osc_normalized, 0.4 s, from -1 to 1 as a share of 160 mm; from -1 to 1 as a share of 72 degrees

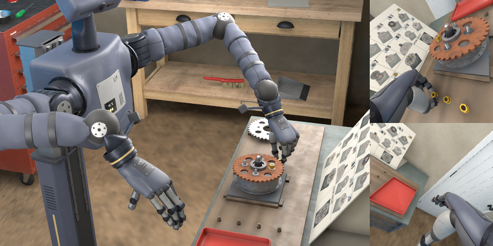R 469 -396 1105, 0 0 -100, 100 0 0, 96, tips 15 -12 123, 21 106 124, 4 106 125, -13 107 122, -28 104 102. L 571 232 890, 0 1 -100, -80 59 0, 6, tips 16 -32 124, 16 -60 126, 7 -45 62, -10 -43 56, -22 -42 51. Base. Camera 939 -1207 1826, -38 79 -48, 91 42 -4

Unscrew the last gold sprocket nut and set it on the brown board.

[0.000, 0.000, 0.000, 0.000, 0.000, 0.000, -1.00, 0.000, 0.000, 0.000, 0.000, 0.000, 0.000, 0.000, 0.000, 0.000, 0.000, 0.000, 0.000, 0.000, 0.000, 0.000, 0.004, -0.034, 0.238, 0.001, 0.001, -0.168, 0.82, -0.007, 0.002, 0.000, -0.004, -0.011, 0.000, 0.000, 0.019, 0.039, 0.001, 0.014, 0.019, -0.004, 0.000, 0.016, 0.000, 0.000, 0.000]
